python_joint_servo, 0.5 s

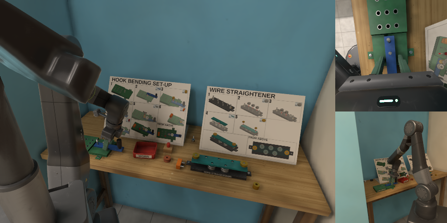R joints 27 23 103 24 53 -94, 408 -158 31, 20 27 -94, 80 -60 0, 38. Torso joints 377. Base. Camera -418 -97 659, 80 -35 -50, -39 -92 1
arm.servo_j([0.463, 0.396, 1.796, 0.427, 0.932, -1.647])
arm.gripper.move(0.038)
torso.move(0.377)
base.move(0.000, 0.000, 0.000)

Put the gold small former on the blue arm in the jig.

arm.servo_j([0.486, 0.311, 1.747, 0.373, 1.047, -1.554])
arm.gripper.move(0.046)
